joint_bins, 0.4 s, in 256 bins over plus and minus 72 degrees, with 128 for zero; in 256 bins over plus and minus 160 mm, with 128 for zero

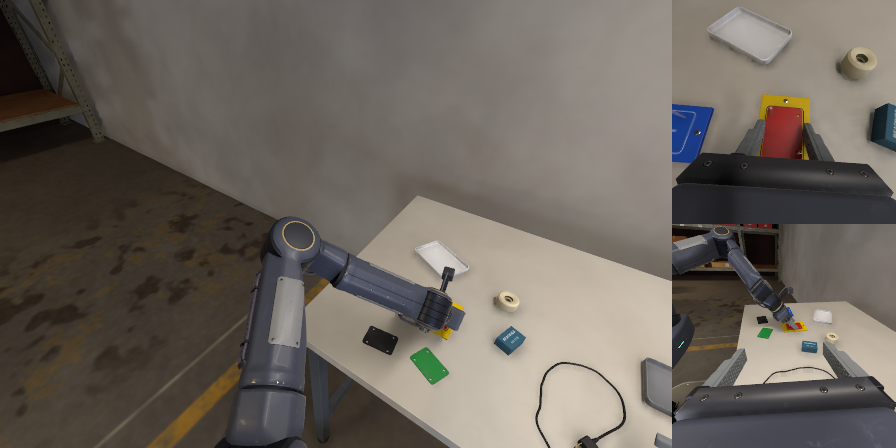R joints 18 36 -4 86 54 81 46, 525 -181 215, 12 94 -31, 99 -8 13, 110. L joints 33 62 47 100 54 -50 87, 627 197 22, 67 6 -74, 9 -100 0, 54. Torso joints 428. Camera 39 57 716, 60 52 -60, 66 -75 0

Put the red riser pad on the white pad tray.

128 128 128 128 128 128 128 255 128 125 129 129 131 128 127 102 128
